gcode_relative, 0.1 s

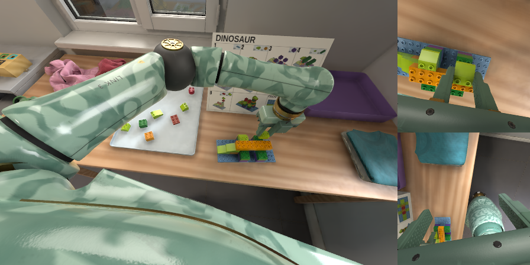R 417 -488 356, 0 0 -100, -85 -53 0, 110. L 465 -132 96, 0 1 -100, 31 -95 0, 31. Base. Camera 175 20 508, 46 15 -87, 31 -95 0

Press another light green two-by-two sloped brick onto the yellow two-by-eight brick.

T2 G91 G1 X0.1 Y0.0 Z-5.6 A0.0 B0.0 C0.0 S0.0
